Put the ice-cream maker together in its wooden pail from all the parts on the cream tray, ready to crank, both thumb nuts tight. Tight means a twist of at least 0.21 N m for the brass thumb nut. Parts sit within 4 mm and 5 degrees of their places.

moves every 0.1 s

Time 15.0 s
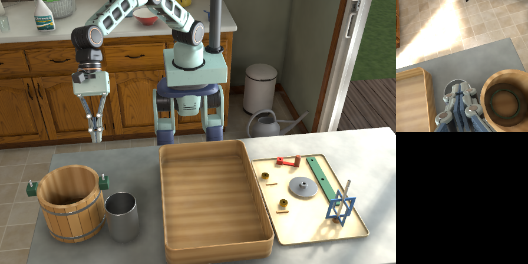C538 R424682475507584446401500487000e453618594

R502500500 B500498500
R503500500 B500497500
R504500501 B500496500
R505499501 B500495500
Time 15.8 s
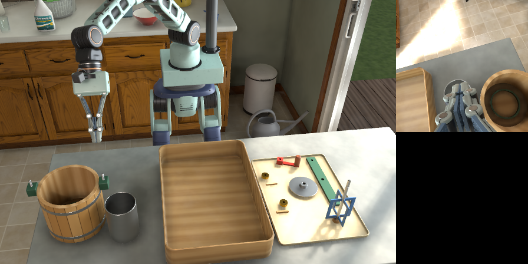C538 R424682475507584446401500487000e451615594

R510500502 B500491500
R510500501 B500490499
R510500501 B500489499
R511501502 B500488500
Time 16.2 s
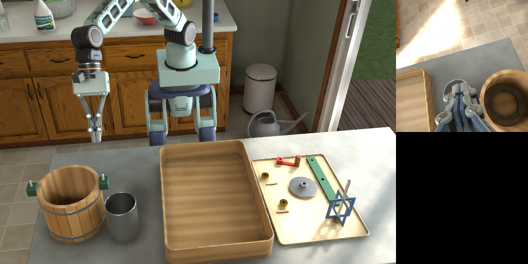C538 R423682475507584446401500487000e449613595

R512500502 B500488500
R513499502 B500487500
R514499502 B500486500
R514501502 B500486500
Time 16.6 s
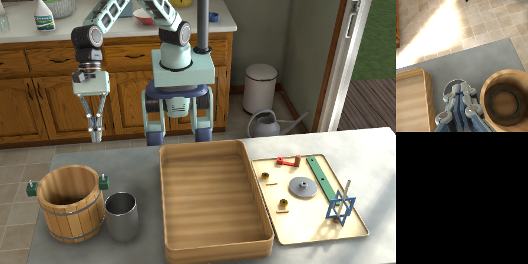C538 R423682475507584446401500487000e446611596

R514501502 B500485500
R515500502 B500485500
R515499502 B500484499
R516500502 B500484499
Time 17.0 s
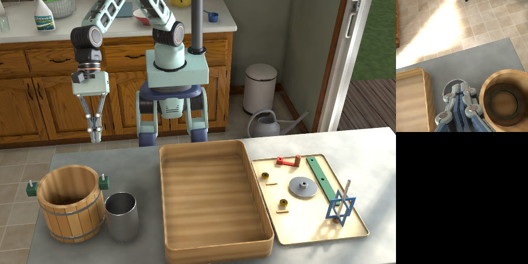C538 R423682475507584446401500488000e442609596

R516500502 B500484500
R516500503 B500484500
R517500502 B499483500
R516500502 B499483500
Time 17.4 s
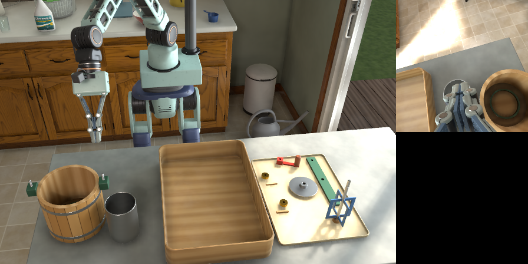C538 R423682475507584446401500488000e439606597

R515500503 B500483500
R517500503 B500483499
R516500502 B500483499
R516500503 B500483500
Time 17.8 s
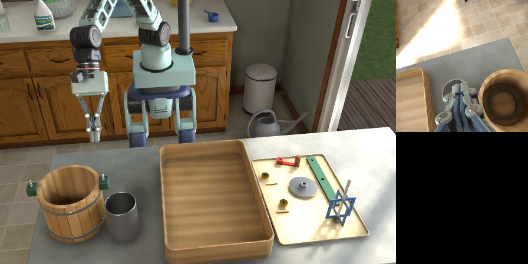C538 R422682476507584446401500488000e434605597

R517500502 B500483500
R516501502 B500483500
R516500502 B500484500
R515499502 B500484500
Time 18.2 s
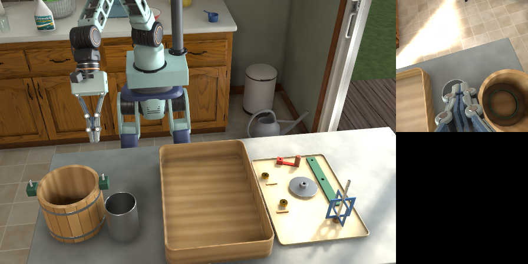C538 R422682475507584446401500488000e430603598

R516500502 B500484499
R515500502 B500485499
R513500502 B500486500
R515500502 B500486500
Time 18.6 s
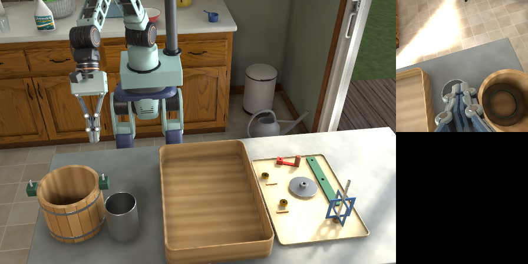C538 R422682475507584446401500488000e426602598

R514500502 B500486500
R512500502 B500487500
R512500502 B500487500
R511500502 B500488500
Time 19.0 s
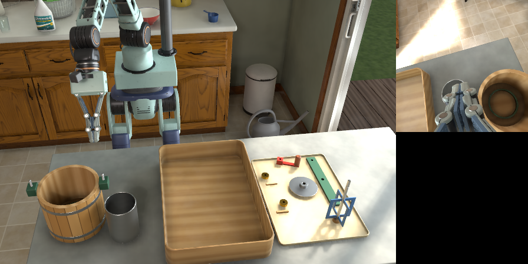C538 R422682475507584446401500488000e423601598

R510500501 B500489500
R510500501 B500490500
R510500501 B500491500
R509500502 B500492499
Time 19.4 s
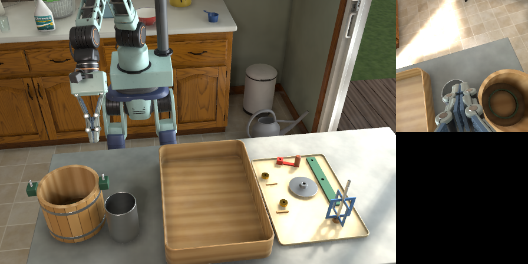C538 R422682475507584446401500488000e420601598

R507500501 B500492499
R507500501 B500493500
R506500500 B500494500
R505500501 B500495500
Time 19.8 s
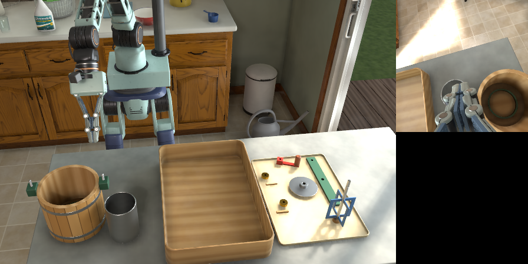C538 R421682475507584446401500488000e418600598

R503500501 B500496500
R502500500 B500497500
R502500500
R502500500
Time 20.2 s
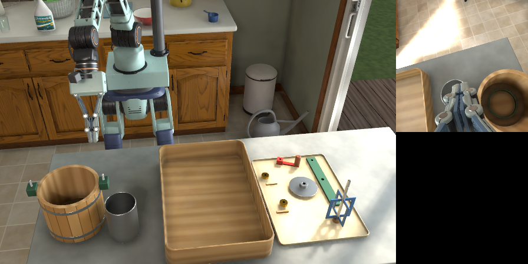C538 R421682475507584446401500488000e417600598

hold
hold
hold
R502505499502499501540
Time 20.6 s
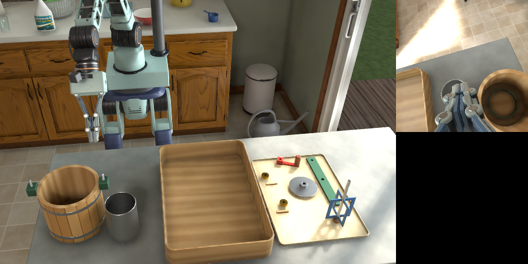C538 R422682475506584446401500488000e418600598

R505511497504497502540
R509520493508494504540
R511528491511492505540
R513533489513491505540
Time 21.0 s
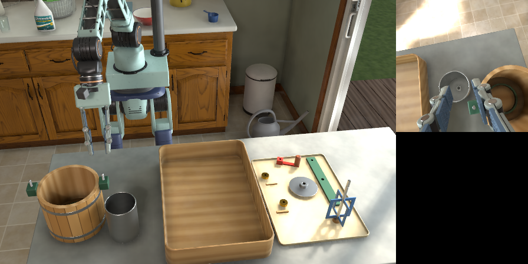C538 R426692472506591459403496478042e419606588

R514534490513490505540
R514534490513490504540
R515533489513489503540
R514534489513489503540
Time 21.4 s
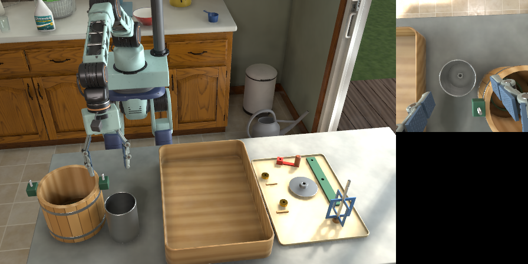C538 R432707468505598480408497462099e421624571

R512536491512490503534
R509541494508493502500
R505544496
R502541498500500500500
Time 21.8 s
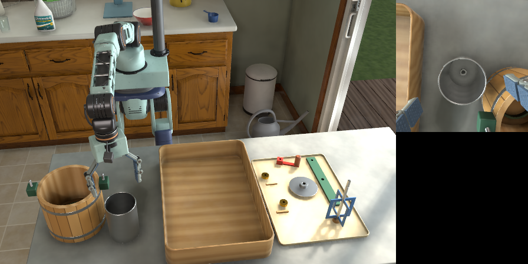C538 R435723465504599491411500454126e425645559

R500534499
R500523499
R499514500
R499505500
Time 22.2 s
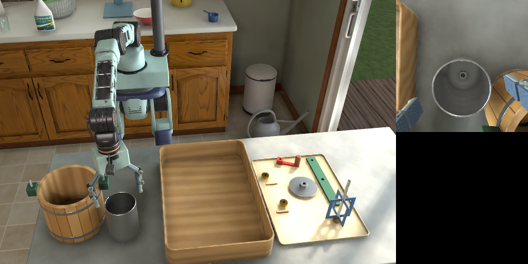C538 R435735465504599491411499454126e425648558

R500502500
hold
hold
R501507500
R501514500
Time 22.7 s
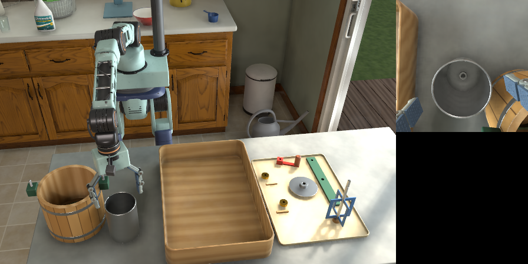C538 R435735465504599490411499454126e425649558

R501520500
R500521500
R500516500
R500510500
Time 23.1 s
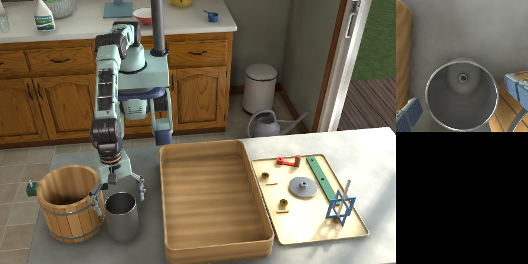C538 R435744465504599490411500454126e425652556

R500504500
hold
hold
R500500500500500500460
R500500500500500500460
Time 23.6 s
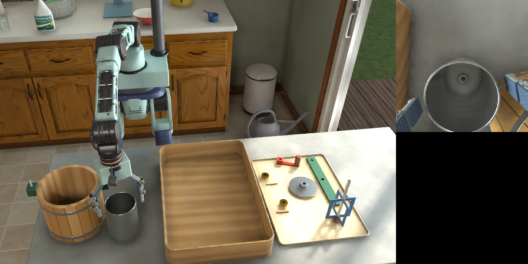C538 R435745465504599490411499454126e425653556

R500500500500500500460
R500500500500500500460
R500500500500500500460
R500500499500500500490
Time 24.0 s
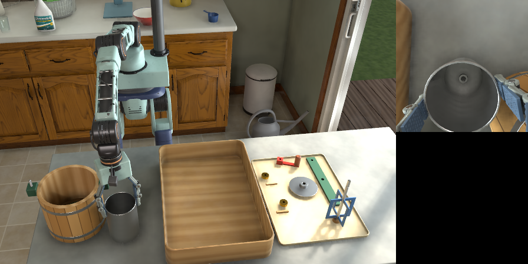C538 R435745465504599490411499454099e425653556

R500499499500500500490
R500492500500500500490
R501482501
R503466504499501500500
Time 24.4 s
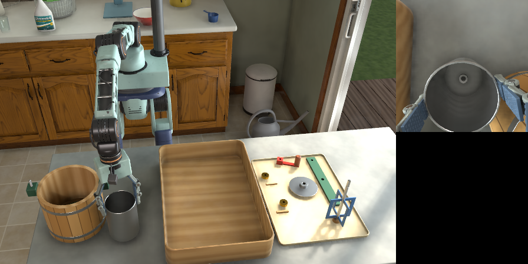C538 R435742465504599491411500454099e425651557

R505454507500503500500
R507447510500504500500
R508448511500505500500
R508448512500505500500
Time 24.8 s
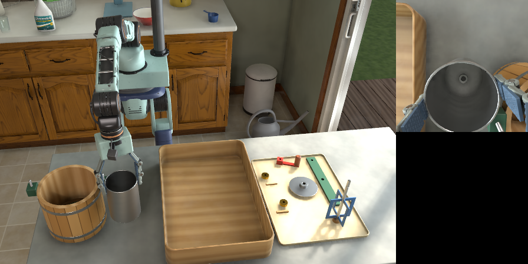C538 R438721469504599490408499460099e426637562

R509447512501505500500
R508449511501505500500
R507451510500505500500
R501456510500504499500
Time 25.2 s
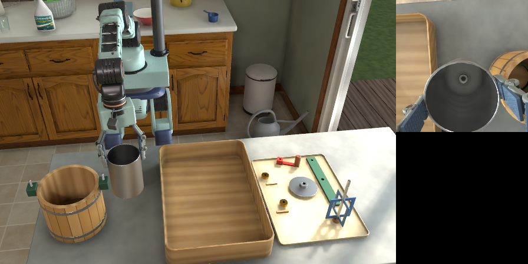C538 R442699474503599490406499467099e429628568

R492463508500504499500
R476477504500504500500
R464489502500504500500
R453497501500504500500
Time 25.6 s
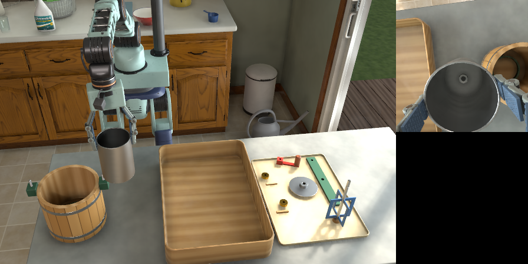C538 R433688476503599490404500473099e425624571

R448499499500505500500
R446500499500505500500
R448501499500505501500
R452503500500505501500
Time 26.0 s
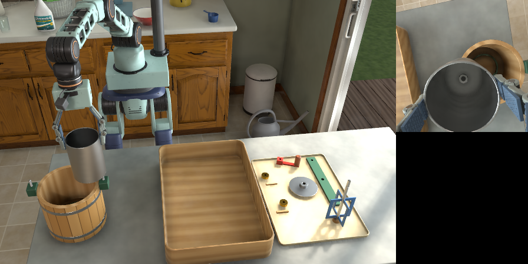C538 R410688476502599490402500480099e415624571

R459506500500504501500
R467517500500504500500
R475530500500504500500
R485542500
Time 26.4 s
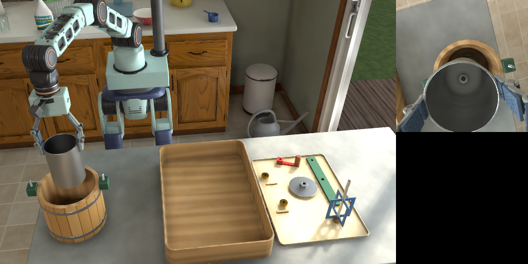C538 R394696476502599490401500486099e408627570

R493547500
R498544500
R500536501
R500524501
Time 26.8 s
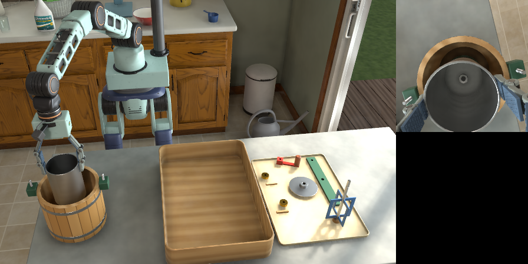C538 R393715476501599490401500487099e407629569

R500515501
R500506500
hold
hold
hold
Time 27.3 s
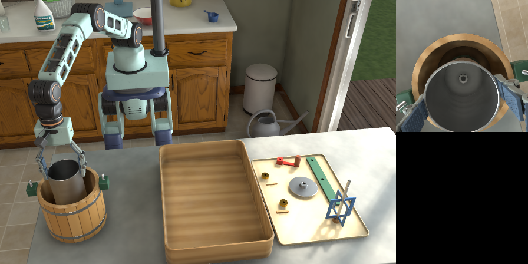C538 R393720476501599490401500487099e407630568

hold
R500505501
R501514502
R501525502
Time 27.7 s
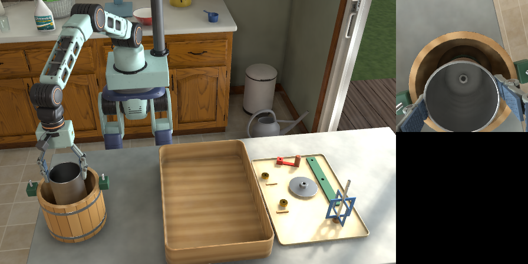C538 R393724477501599490401500487099e407631568

R500531501
R500529501
R500521500
R500515500
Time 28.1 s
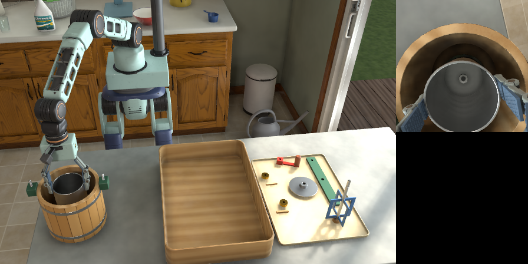C538 R393736477501599490401500487099e406635565

R500512500
R500509500
R500507501
R500503500
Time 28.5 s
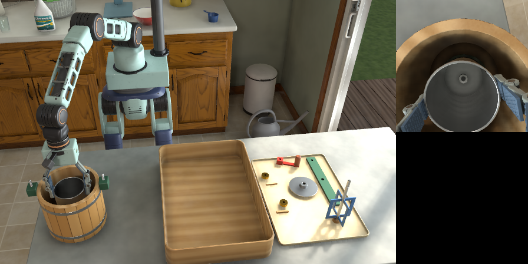C538 R393740477501599490401500487099e406637564

R500500500
hold
hold
R500500500500500500513
hold
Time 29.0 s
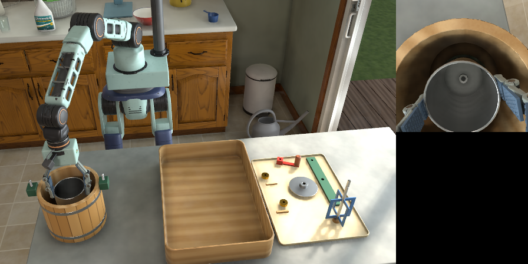C538 R393740477501599490401500487099e406637564

hold
hold
hold
hold
R500496500
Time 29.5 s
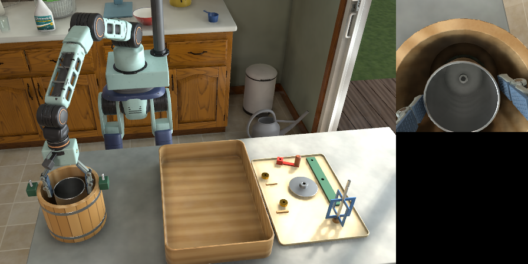C538 R393740477501599490401500487112e406637564

R500488500
R500474500
R500460501
R503453500
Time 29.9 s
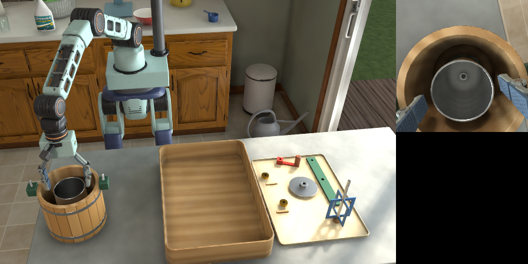C538 R393729477501599489401500487112e407633567

R508456499
R518467497499500500500
R531481496498500500500
R544492495497500499500
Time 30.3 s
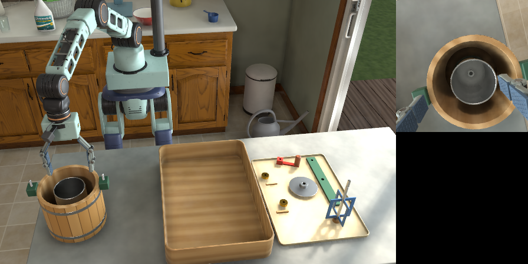C538 R401715476501599488401500487112e411627570

R551498493496500499500
R554500493495500499500
R555500493495500499500
R554500494495500499500
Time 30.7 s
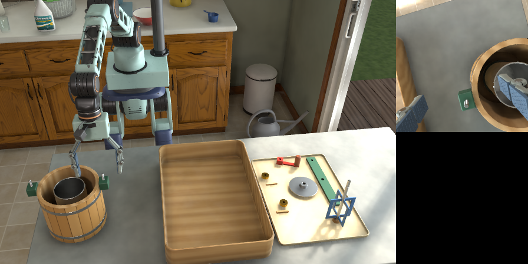C538 R424714472502598481401500487112e421624571

R553500493495500499500
R554500493495500499500
R555500493495500499500
R555501493495500499500
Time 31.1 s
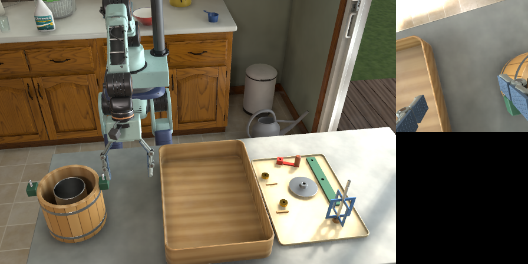C538 R448714469503596473401500487112e432624571

R553501493495500499500
R554501493495500499500
R554500493494500499500
R554501493494500499500
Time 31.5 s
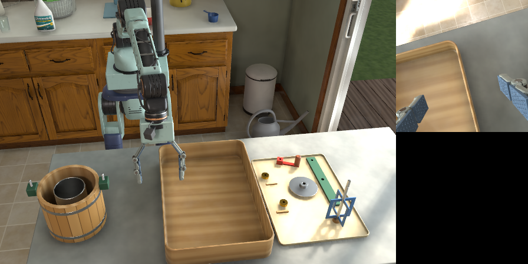C538 R472714466504594466401500487112e444628571

R554501493495500499500
R550501493496500499500
R544501494496499499500
R533501496496499500500
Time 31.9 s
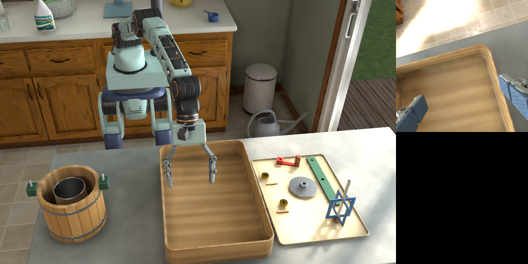C538 R494715463505592460401500487112e456637570

R522500497497500500500
R512500498
R504500499
hold
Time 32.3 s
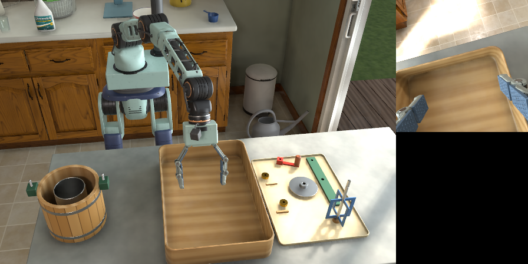C538 R500715462505591458401499487112e460640570

hold
hold
hold
B500503500
B500506500
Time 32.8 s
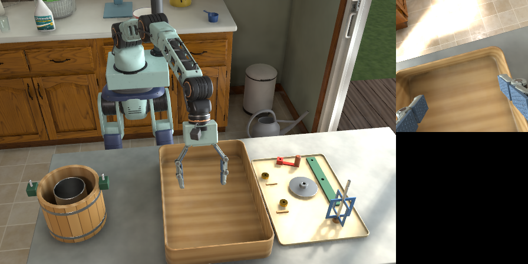C538 R501715462505591458401500487112e460640570

B500509500
B500511500
B500514500
B500517500
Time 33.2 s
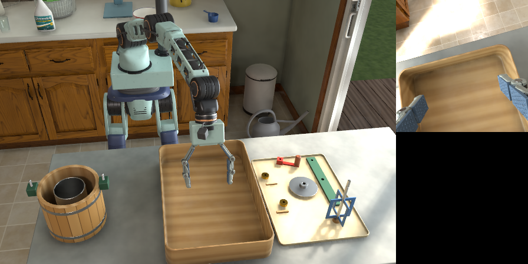C538 R506715462505591458401500487112e465640570

B500519500
B500522500
B500524501
B500526501
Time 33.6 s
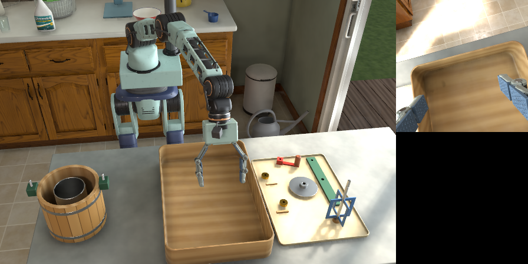C538 R517715464505591458401500487112e474640572

B499529500
B499531500
B500532500
B500533500
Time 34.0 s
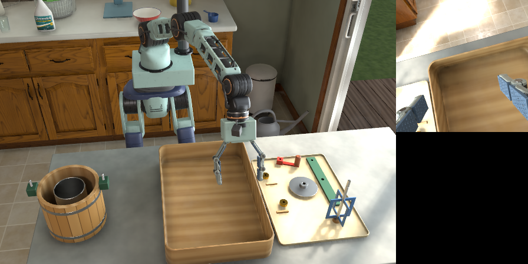C538 R530715466505591458401499487112e488640574

B500534500
B500537501
B500538501
B500538500
